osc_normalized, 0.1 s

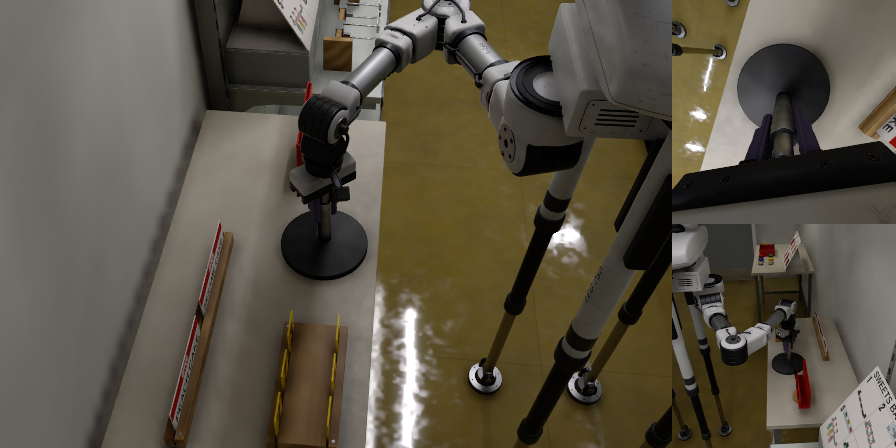R 578 -39 860, 0 0 -100, 78 63 0, 26. Base. Camera 507 809 1845, 4 -64 -77, -100 -7 1

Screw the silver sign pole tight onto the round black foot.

[0.000, 0.000, 0.000, -0.001, 0.004, -0.322, 0.69, 0.000, 0.000, 0.000]
